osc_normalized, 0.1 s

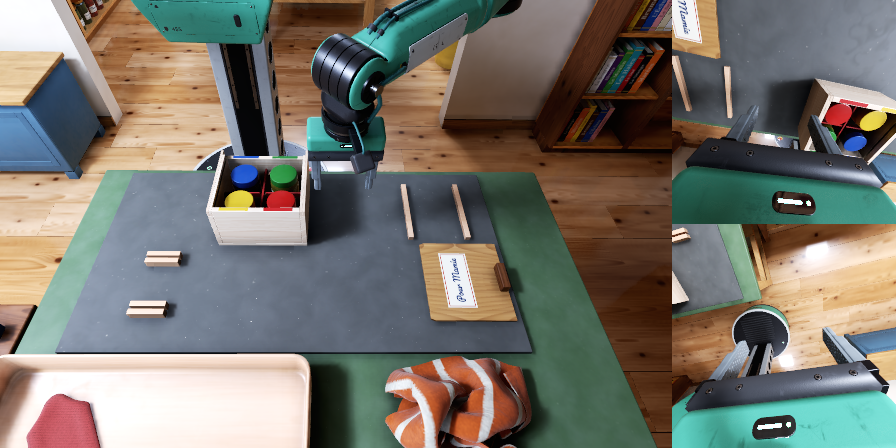R 405 -305 360, 0 0 -100, 0 -100 0, 110. L 587 319 152, -8 -1 -100, 5 -100 0, 74. Camera 1045 309 624, -61 0 -79, -2 100 1

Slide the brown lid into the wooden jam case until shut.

[0.000, 0.000, 0.000, 0.000, 0.000, 0.000, -1.00, 0.056, 0.148, -0.026, 0.005, -0.036, 0.198, -0.35]
